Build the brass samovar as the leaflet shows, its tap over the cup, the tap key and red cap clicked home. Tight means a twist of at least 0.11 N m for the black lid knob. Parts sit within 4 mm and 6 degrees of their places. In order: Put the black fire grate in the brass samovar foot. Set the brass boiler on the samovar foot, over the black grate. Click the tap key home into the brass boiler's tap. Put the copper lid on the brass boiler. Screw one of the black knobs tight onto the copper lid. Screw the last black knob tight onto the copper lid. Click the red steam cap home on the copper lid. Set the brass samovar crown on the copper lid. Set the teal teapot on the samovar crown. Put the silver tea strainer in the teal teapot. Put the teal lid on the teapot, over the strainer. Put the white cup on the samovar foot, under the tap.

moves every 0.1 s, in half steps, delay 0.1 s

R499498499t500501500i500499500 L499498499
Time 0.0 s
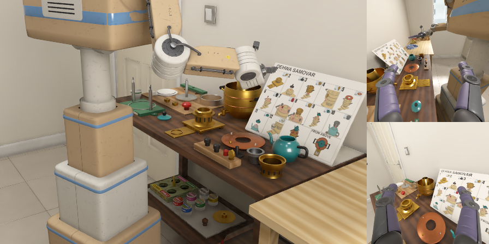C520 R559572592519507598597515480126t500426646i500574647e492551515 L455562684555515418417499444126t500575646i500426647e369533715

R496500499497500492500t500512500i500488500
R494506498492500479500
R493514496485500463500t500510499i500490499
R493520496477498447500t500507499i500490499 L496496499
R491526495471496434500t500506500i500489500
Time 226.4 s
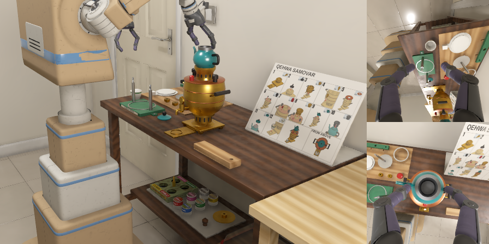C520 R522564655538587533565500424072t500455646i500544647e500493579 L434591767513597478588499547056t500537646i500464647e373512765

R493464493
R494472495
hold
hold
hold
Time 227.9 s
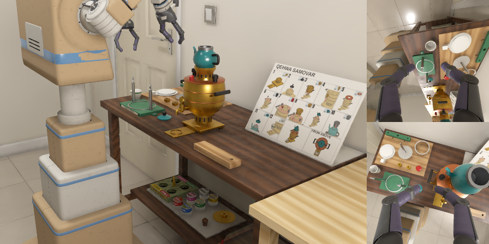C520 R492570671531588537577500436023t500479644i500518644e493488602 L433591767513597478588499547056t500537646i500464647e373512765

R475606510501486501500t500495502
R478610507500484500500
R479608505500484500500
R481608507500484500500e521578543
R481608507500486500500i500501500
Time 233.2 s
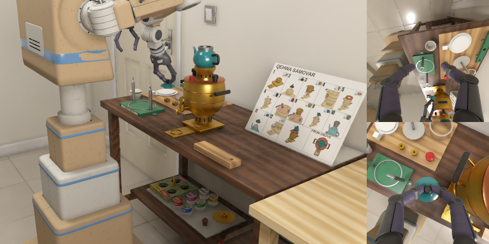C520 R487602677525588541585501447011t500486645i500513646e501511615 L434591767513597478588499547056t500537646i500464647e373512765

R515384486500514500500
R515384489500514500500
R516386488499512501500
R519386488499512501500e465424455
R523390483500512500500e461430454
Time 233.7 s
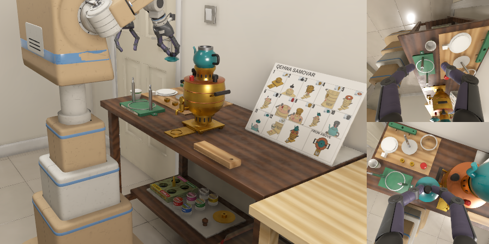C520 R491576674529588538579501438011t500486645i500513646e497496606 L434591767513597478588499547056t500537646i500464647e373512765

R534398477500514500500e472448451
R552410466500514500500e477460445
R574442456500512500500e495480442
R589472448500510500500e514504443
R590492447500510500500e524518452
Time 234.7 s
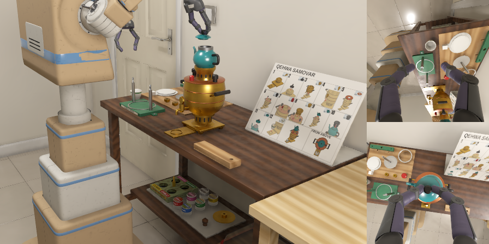C520 R523555656535588532566501425011t500486645i500513646e496488580 L434591767513597478588499547056t500537646i500464647e373512765

R500512497
hold
hold
R497498497
hold
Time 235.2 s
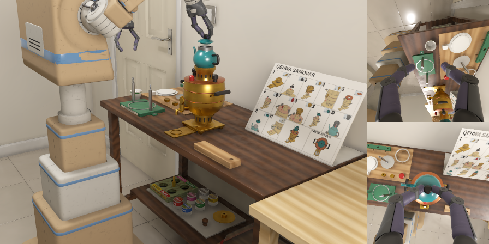C520 R523558655535588531565501424011t500486645i500513646e497489580 L434591767513597478588499547056t500537646i500464647e373512765

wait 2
R499498499
R499502501499500499500
R499504501
R499506499499500499500
R500508497
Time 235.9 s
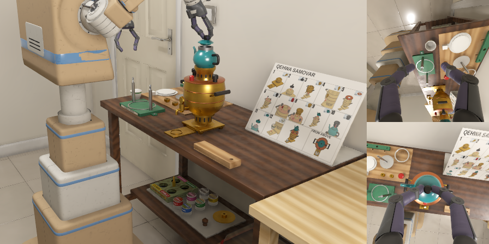C520 R523559656536588530565500424011t500486645i500513646e497489581 L434591767513597478588499547056t500537646i500464647e373512765

R500508497
R497508497
R497508497
R497508497
R500508497
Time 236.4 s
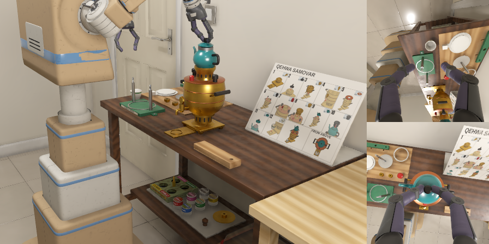C520 R523562656536588530565499424011t500486645i500513646e498490582 L434591767513597478588499547056t500537646i500464647e373512765

R500506497
hold
R498498496
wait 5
Rt500513494i500480491 Lt500508500i500492500
Rt500503499i500495498
Rt500498500i500501500 Lt500506500
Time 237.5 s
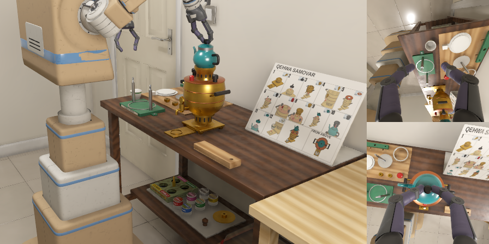C520 R523562656536588530565499424011t500486645i500514646e498491582 L434591767513597478588499547059t500538646i500463647e373512765

Rt500497500i500503500
Rt500494500i500507500
Rt500492500i500508500
Rt500492500i500506500
Rt500497500
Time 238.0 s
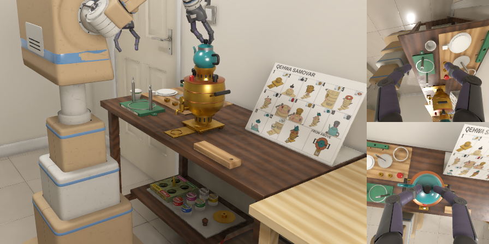C520 R523562656536588530565499424025t500479646i500520646e498491582 L434591767513597478588499547071t500544646i500457647e373512765

R497496497t500501500
R497494497
R497490497
R498484496
R497478495
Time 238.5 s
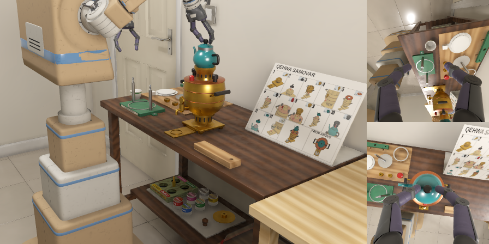C520 R523561656536588530565499424030t500477645i500523646e498490581 L434591767513597478588499547071t500544646i500457647e373512765

R494470495
R497466489
R508470475
R525484460
R542506441
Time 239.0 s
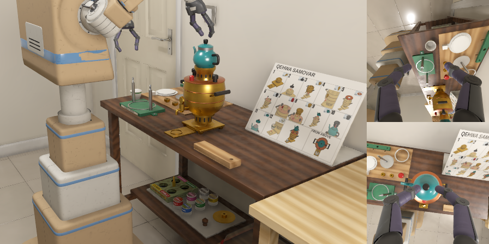C520 R524555653536588530565499424030t500477645i500523646e496489576 L434591767513597478588499547071t500544646i500457647e373512765

R554528427
R558546420
R553554419
R546560421e509550436
R542562420
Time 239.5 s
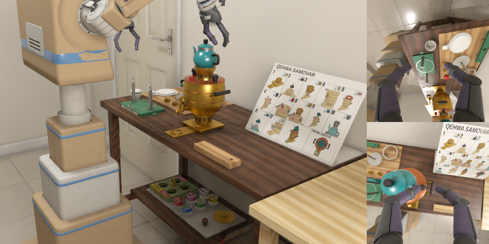C520 R538565634536588531565500424030t500477645i500523646e500501559 L434591767513597478588499547071t500544646i500457647e373512765

R538562418
R536562417
R532560416
R526554419
R521548425e487562454
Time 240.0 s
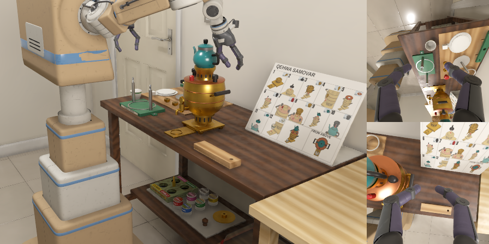C520 R548582613536588531565500424030t500477645i500523646e498517541 L434590767513597478588499547071t500544646i500457647e373512765

R515538438e486554461
R513530450
R509520463
R503508481
hold
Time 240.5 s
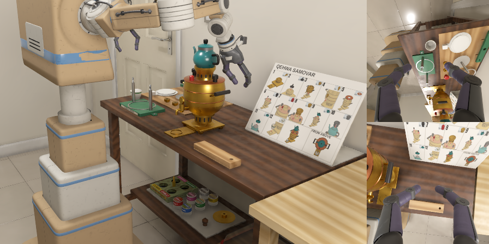C520 R552590599536588531565500424030t500477645i500523646e495526534 L434590767513597478588499547071t500544646i500457647e373512765

hold
hold
hold
R496496502
hold
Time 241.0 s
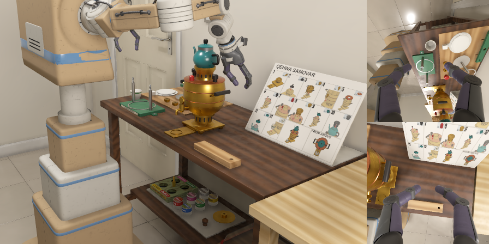C520 R551590599536588530565500424030t500477645i500523646e495526534 L434590767513597478588499547071t500544646i500457647e373512765

R496496502
hold
hold
hold
B499497500
B497488500
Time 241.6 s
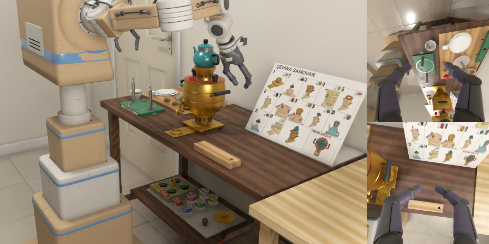C520 R551590599536588530565499424030t500477645i500523646e495526534 L434591766513597478588499547071t500544646i500457647e373512764

B494476500
B490465500
B487456499
B486449499
B485445499
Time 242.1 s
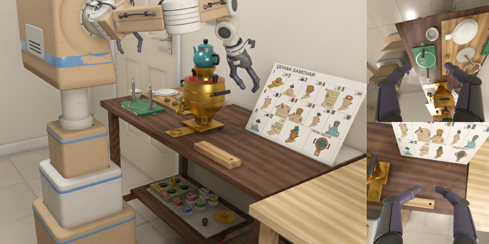C520 R557590583536588530565499424030t500477645i500523646e499526521 L440590751513597478588499547071t500544646i500457647e378512751

B485445500
B485447500
B487453500
B489461499
B492470499
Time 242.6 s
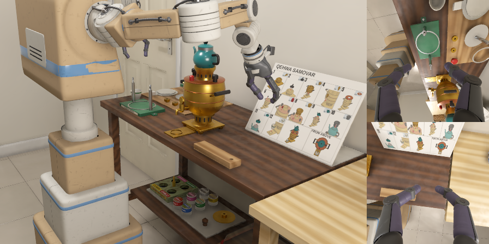C520 R567591555536588531565500424030t500477645i500523646e510526490 L450590722513597479588499547071t500544646i500457647e389512721

B495482500
hold
hold
hold
hold
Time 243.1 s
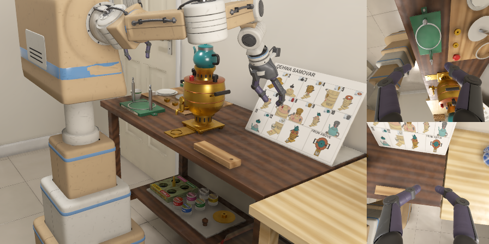C520 R568590551536588530565499424030t500477645i500523646e512526486 L451591719513597478588499547071t500544646i500457647e391512716

hold
L499506510505508497500
R497496500 L500518530511518491500
L500530551522530485500
L502538564530540481500
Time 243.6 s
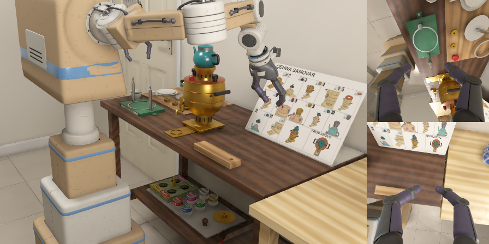C520 R569590551536588530565500424030t500477645i500523646e512526486 L452594724516597484593490536071t500544646i500457647e390513717

L503544572537550479500
L502548576543558479500e475534513
L497552572549560482500e468544515
L491556567552558484500e461550514
L479562559553558488500e452552511
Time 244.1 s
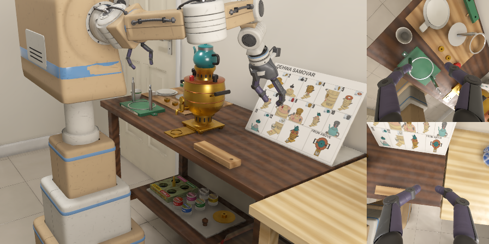C520 R568590551536588530565500424030t500477645i500523646e512526486 L453608743530595509594472479071t500544646i500457647e383522720

L466566550555558493500e444558509
L453570538556554497500e432558504
L445570526554548500500e429554498
L448562516544540502500
L460554512536530502500
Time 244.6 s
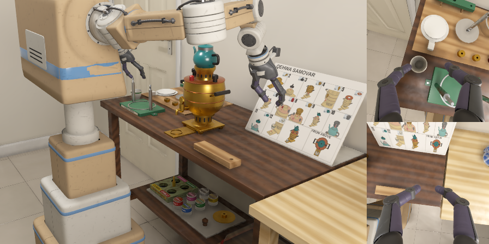C520 R568590551536588530565500424030t500477645i500523646e512526486 L443625753542584534572491432071t500544646i500457647e367535721

L475546507523518502500
L490532505511508499500
L496516502
hold
L497498497500500500500
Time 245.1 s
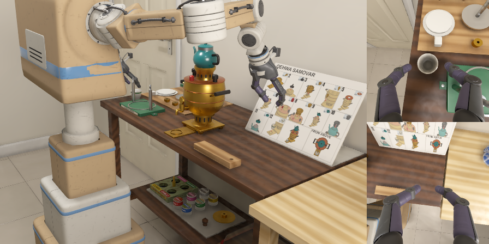C520 R568590551536588530565500424030t500477645i500523646e512526486 L440633755544581539566500425071t500544646i500457647e366539720

hold
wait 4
L500496500
hold
hold
hold
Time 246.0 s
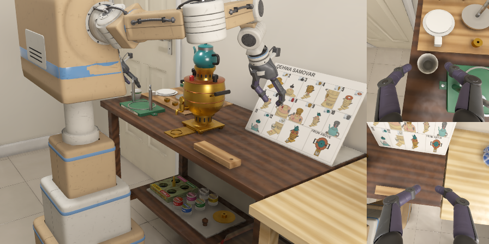C520 R568590551536588530565500424030t500477645i500523646e512526486 L440633755544581539566500425071t500544646i500457647e366539720

L503510503
L506522505500502500500
L508530509
L506532508
L505530507
L504526504
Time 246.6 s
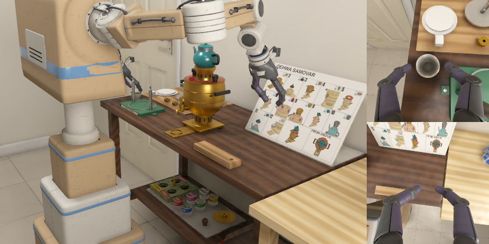C520 R568590551536588530565500424030t500477645i500523646e512526486 L442640757545581538565500424071t500544646i500457647e371543721

L503518503
L500510500
L500502500
hold
L499498499
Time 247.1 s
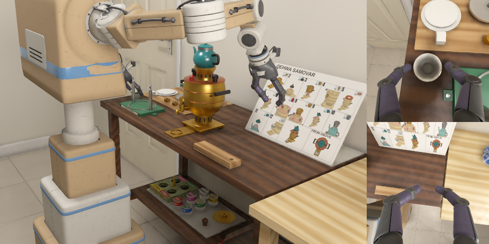C520 R568590551536588530565500424030t500477645i500523646e512526486 L443644758545581539566500425071t500544646i500457647e374545721

hold
Lt500495500i500505500
hold
Lt500495500i500505500
Lt500495500i500505500
Lt500495500i500505500
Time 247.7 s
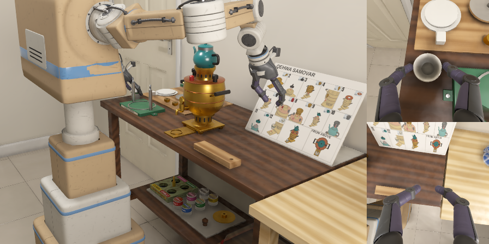C520 R568590551536588530565500424030t500477645i500523646e512526486 L443644758545581539566500425060t500538646i500462647e374545721

Lt500495500i500505500
Lt500495500i500505500
Lt500495500i500505500
Lt500497499i500504499
Lt500494498i500510498
Lt500490497i500516496
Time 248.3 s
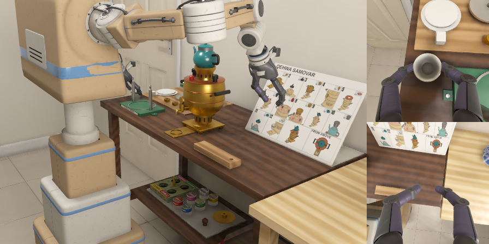C520 R568590551536588530565500424030t500477645i500523646e512526486 L443644758545581539566500425050t500533646i500466646e374545721

Lt500488497i500517496
Li500517497
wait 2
L499480499i500517496
L503460497
L519440493500504500500
L535434485500510500500
